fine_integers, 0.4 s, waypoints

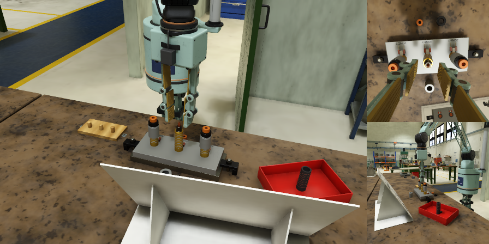R 782 306 164, 1 0 -100, 19 98 1, 46. Camera 1493 550 624, -80 -26 -54, -32 95 1
78198,30568,16356,3058,31187,88,4609

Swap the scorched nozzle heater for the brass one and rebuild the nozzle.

83132,30539,15222,-2176,31329,26,4908
